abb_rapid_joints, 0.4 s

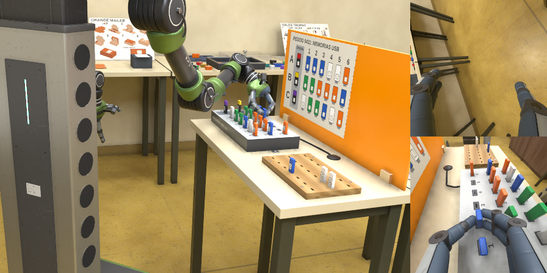R joints 4 36 70 120 102 12, 564 -415 830, -66 -42 -62, -59 80 9, 5, tips 0 -11 144, 12 11 146, -12 11 147. L joints 0 -9 119 0 -104 0, 510 221 700, 72 0 -69, -69 0 -72, 126, tips 0 75 145, 12 -74 147, -12 -74 147. Torso joints 458. Base. Camera -1030 -807 1263, 89 34 -31, 38 -93 5
T_ROB_R: MoveAbsJ [4.2,35.9,70.1,120.2,102.1,11.8], vmax, fine, tool0;
T_ROB_R: g_MoveTo 5.3;
T_ROB_R: Set_thumb [0.0,-11.0,144.5];
T_ROB_R: Set_index [11.5,11.5,146.1];
T_ROB_R: Set_middle [-11.5,11.3,146.6];
T_ROB_L: MoveAbsJ [0.1,-8.6,118.9,0.1,-104.0,-0.1], vmax, fine, tool0;
T_ROB_L: g_MoveTo 126.1;
T_ROB_L: Set_thumb [0.0,75.2,145.4];
T_ROB_L: Set_index [11.5,-74.1,146.5];
T_ROB_L: Set_middle [-11.5,-74.1,146.5];
Set_torso [457.7];
Set_base [0.0,0.0,0.0];

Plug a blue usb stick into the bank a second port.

T_ROB_R: MoveAbsJ [4.3,36.6,72.6,119.6,103.7,8.9], vmax, fine, tool0;
T_ROB_R: g_MoveTo 11.8;
T_ROB_R: Set_thumb [0.0,-14.3,143.5];
T_ROB_R: Set_index [11.5,14.5,145.6];
T_ROB_R: Set_middle [-11.5,15.5,146.0];
Set_base [-0.2,-0.1,0.0];
